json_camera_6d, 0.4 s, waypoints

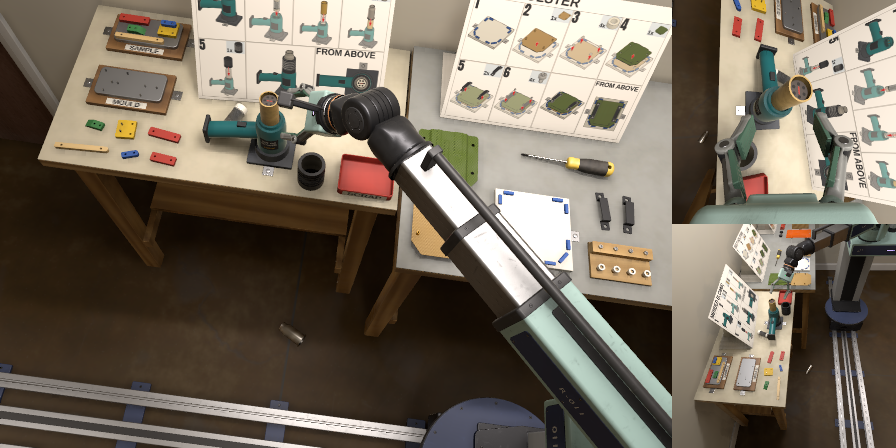R -85 -208 1035, -61 -15 78, 16 -99 -6, 70. Base. Camera 1860, 7 -39 -92
{"arm": {"position": [-0.085, -0.208, 1.035], "rotation": [-0.774, -0.087, -0.628, 0.160, -0.985, -0.061], "gripper": 0.070}, "base": [0.000, 0.000, 0.000]}

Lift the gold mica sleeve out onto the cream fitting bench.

{"arm": {"position": [-0.124, -0.232, 1.054], "rotation": [-0.402, -0.625, -0.669, 0.573, -0.742, 0.349], "gripper": 0.070}, "base": [0.000, 0.000, 0.000]}
